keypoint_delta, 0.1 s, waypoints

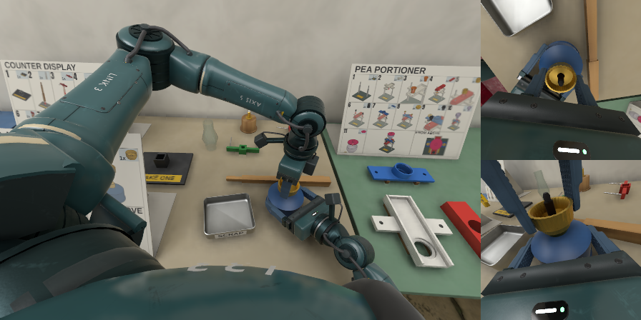R 123 479 324, -53 24 81, 84 0 55, 96. L 126 421 320, 0 100 0, 49 0 87, 54. Base. Head 32 46. Camera 513, 0 72 70, 100 0 0

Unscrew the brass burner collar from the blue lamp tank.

R500500498511500509491500494 L500499500439500494560500505 B500500500 E499500
